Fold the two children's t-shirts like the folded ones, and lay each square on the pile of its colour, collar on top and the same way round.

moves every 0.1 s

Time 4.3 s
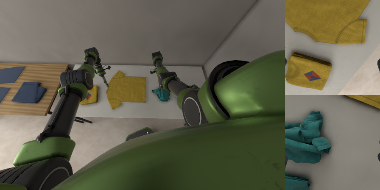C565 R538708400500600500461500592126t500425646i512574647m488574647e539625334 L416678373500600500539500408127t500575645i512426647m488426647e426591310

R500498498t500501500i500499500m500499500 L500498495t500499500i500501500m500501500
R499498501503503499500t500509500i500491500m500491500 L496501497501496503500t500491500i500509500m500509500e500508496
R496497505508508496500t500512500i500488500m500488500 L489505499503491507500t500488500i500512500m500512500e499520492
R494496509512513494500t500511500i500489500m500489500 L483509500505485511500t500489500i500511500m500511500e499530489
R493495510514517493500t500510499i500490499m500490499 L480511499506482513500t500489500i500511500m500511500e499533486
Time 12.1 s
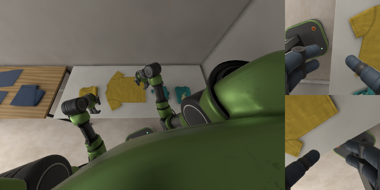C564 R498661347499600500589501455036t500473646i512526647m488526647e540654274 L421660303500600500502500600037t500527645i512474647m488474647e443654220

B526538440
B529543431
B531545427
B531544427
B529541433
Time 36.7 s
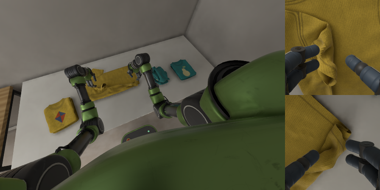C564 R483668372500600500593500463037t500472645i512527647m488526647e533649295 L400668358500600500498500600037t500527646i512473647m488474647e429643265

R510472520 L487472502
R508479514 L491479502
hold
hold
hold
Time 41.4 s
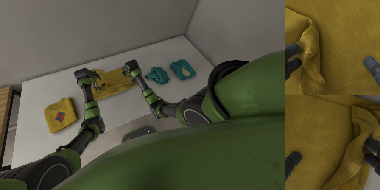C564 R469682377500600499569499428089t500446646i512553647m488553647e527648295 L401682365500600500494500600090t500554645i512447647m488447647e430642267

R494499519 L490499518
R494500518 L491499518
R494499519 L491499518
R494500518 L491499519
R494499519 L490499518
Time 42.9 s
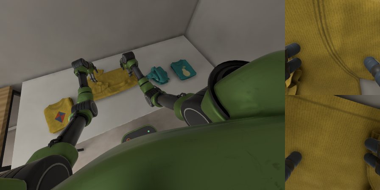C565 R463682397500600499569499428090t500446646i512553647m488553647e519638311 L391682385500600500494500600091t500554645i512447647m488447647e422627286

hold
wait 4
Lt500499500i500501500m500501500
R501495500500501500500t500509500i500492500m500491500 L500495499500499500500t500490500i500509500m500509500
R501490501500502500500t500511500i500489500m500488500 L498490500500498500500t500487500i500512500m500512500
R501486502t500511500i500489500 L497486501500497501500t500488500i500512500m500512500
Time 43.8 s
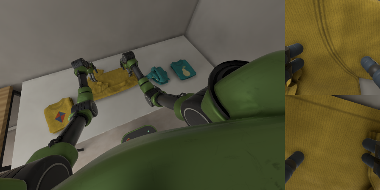C565 R463682398500600500569500427083t500450646i512550647m488550647e519638311 L391682385500600500494500600082t500550645i512451647m488451647e422627286

R502484502500502500500t500511500i500489500m500488500 L497484501500497501500t500488500i500512500m500512500
R502484502501502500500t500512500i500489500m500488500 L497484501500497500500t500488500i500512500m500512500
R503484502501502500500t500512500i500488500m500488500 L497484501500497500500t500488500i500512500m500512500
R506486502500502500500t500512500i500488500m500488500 L496486500t500488500i500512500m500512500
R509488502t500512500i500487500m500488500 L494488498t500489500i500512500m500512500
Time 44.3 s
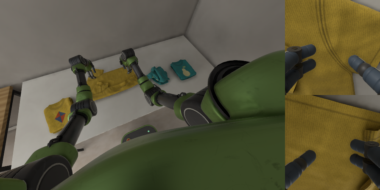C565 R464676399500600500567500425045t500469646i512532647m488531647e519637312 L389675386500600500489500599043t500530645i512470647m488471647e421625287

R511490502t500504499i500497499m500497499 L493490497t500493499i500505499m500506499
R513490502t500512497i500491498m500491498 L492490496t500498500i500503500m500503500
R513491502t500503499i500498499m500498499 L492490496t500495499i500505499m500505499
R513490502t500511497i500490498m500491498 L492490496t500487496i500511497m500511497
R513491502t500498501i500499501m500499501 L493490496t500498500i500502500m500502500
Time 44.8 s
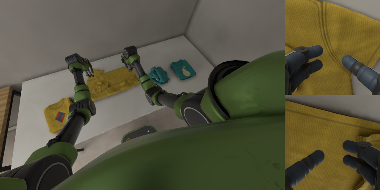C565 R468672400500600500566500425024t500480644i512522646m488521645e520637313 L386672385500600500489500599023t500519644i512480646m488481646e420625287

R513491502t500504500i500497500m500497500 L493490496t500503501m500498501
R513491502t500495502i500502501m500502501 L493490497
R513490502m500501501 L493490497
R513490502 L493490497m500499500
R513490503 L492490496
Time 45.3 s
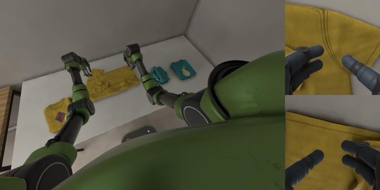C565 R473669401500600500566500425024t500479645i512521646m488521646e522637314 L384669384500600500489500599026t500522645i512479646m488479647e418624287

R513490503 L492490496
R513490502 L492490496
R513490502 L493491496
R512491502 L493491496
R509493501 L495493497
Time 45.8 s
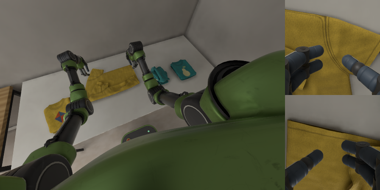C565 R478665402500600500566500425026t500478645i512521646m488521647e524637315 L380665383500600500489500599026t500522645i512479646m488479647e417624287

hold
hold
hold
hold
B503500500
B512500500
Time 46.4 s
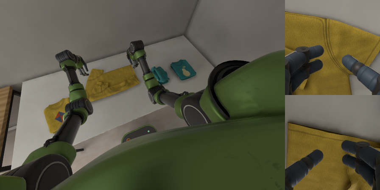C565 R479664403500600500566500425026t500478645i512521646m488521647e524637315 L379664382500600500489500599026t500522645i512479646m488479647e416623287

B525500500
B536501499
B541501499
B540501500
R501498498 B534500500
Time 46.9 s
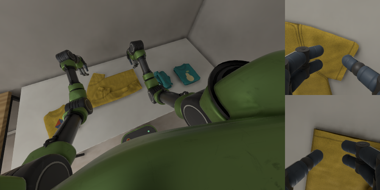C565 R479665403500600499566499425026t500478645i512521646m488521647e523637317 L379665383500600499489501599026t500522645i512479646m488479647e415623289

B522500500
hold
hold
hold
hold
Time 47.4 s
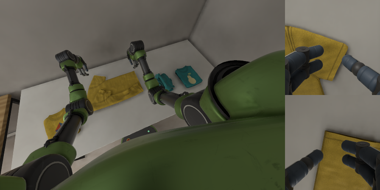C564 R479663402500600500566500425026t500478645i512521646m488521647e524638315 L379663382500600500489500599026t500522645i512479646m488479647e416624287

hold
hold
hold
hold
hold
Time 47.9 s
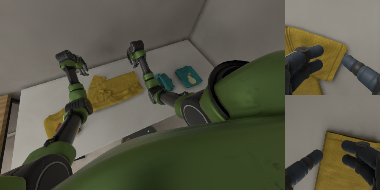C565 R479664402500600499566500425026t500478645i512521646m488521647e524637315 L379664382500600500489500599026t500522645i512479646m488479647e416623286

hold
hold
hold
hold
R497509497 L505509502
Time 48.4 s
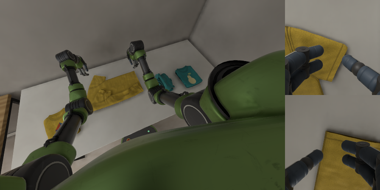C565 R479664403500600500566500425026t500478645i512521646m488521647e524637315 L379664382500600500489500599026t500522645i512479646m488479647e416623287

R494520494 L509520505
R491530492 L512530508
R491533492 L513533509
R491531493 L512531509
R493529493 L511528507
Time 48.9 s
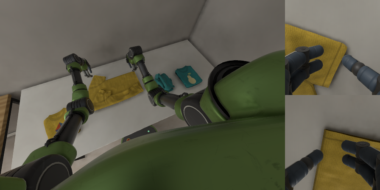C565 R476673401500600500566500425026t500478645i512521646m488521647e524639312 L383673385500600499489501599026t500522645i512479646m488479647e418623288

R495523495 L508523504
R497518496 L505518502
R499514498 L502515500
R500513499 L501512500
R501509499 L500508499
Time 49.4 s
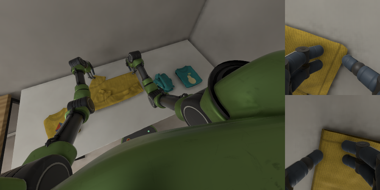C565 R475682399500600500566500425026t500478645i512521646m488521647e524640310 L385682387500600500489500599026t500522645i512479646m488479647e419622289

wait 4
L501499499
hold
hold
hold
R500501500 L501501499
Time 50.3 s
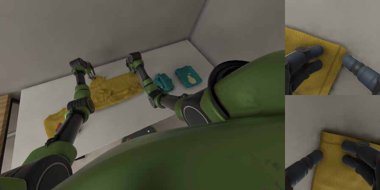C565 R475684399500600500566500425026t500478645i512521646m488521647e525641309 L385684387500600500489500599026t500522645i512479646m488479647e419622289

R500504500 L501503499
R499506500 L501505499
R500506499 L501506499
R500504499
hold
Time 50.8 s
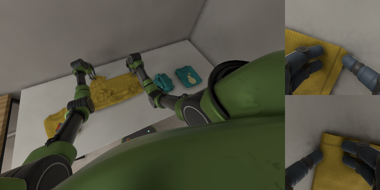C565 R475686400500600500566500425026t500478645i512521646m488521647e525641309 L385686387500600500489500599026t500522645i512479646m488479646e419622289

hold
hold
R501500498t500505500i500496500m500495500 L501499497t500496500i500504500m500505500
R503500497 L501499495
R504500495i500496500m500495500 L501499494t500496500i500504500
R504499495t500505500i500496500m500495500 L501499493t500496500i500504500m500505500
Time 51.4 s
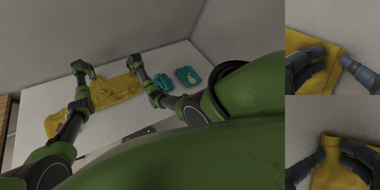C565 R475686399500600500566500425017t500482645i512517646m488516647e525641309 L385686386500600500489500599019t500518645i512483646m488483646e419623288

R503499496t500505500i500496500m500495500 L501500494t500496500i500504500m500505500
R503499496t500505500m500495500 L501500494t500496500i500504500m500505500
R503500496t500505500i500496500m500495500 L501500495t500496500i500504500m500505500
Rt500505500i500496501m500495500 L501499495t500496500i500504500m500505500
Rt500505500m500495500 Lt500496500i500504500m500505500
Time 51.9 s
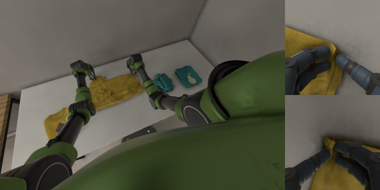C565 R476686398500600500566500425004t500489646i512512647m488510647e526642308 L385686384500600500489500599007t500513645i512489646m488490647e419625287

Rt500505500i500496500m500495500 Lt500496500i500504500m500505500
R501500499t500505500i500495500m500494500 Lt500495500i500504500m500505500
Rt500506500i500494500m500494500 Lt500495500i500504500m500505500
Rt500506500m500493500 Lt500495500i500504500m500505500
Rt500506499i500494499m500494499 Lt500495500i500505500m500506500
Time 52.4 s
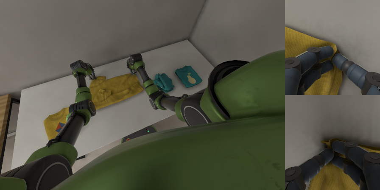C564 R476686398500600500566500425000t500493647i512508648m488505648e526642308 L385686384500600500489500599000t500509646i512493647m488495647e419626286

Rt500503499i500492499 Lt500494499i500505500
Rt500509496i500493497m500493497 Lt500498499i500506500
Rt500519490i500486493m500485493 Lt500492497i500505498m500507497
Rt500527483i500480488m500478488 Lt500482491i500513494m500515493
Rt500529482i500478488m500477487 Lt500473484i500519489m500521488
Ri500478488 Lt500470482i500522488m500524487
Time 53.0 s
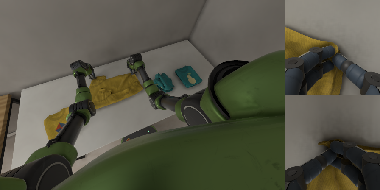C564 R476686398500600500566500425000t500500644i512503646m488501647e526642308 L385686384500600500489500599000t500508646i512495647m488496648e419626286

Rt500523485
Rt500522486i500482490 Lt500472483m500523487
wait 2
R500499499t500516489i500487492m500485491
R500497499t500497498i500503498m500503497
R500495499t500481502i500518501m500521501
R500493500t500475502i500517501m500526501
R499493500t500478503i500517502
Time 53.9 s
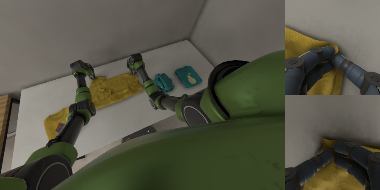C565 R476685398500600500566500425010t500487644i512514646m488514646e526642308 L385686384500600500489500599000t500507646i512495647m488497648e419626286

R499493500t500485501i500513501
R499493500
R500493500
R500493500
R500493500
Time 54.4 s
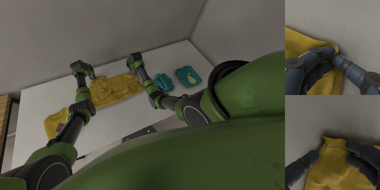C565 R476682398500600500566500425037t500472646i512527647m488527647e525642308 L385686384500600500489500599000t500507646i512495647m488497648e419626286

R499493500
R499493501
R498493501
R499493501
R499493500
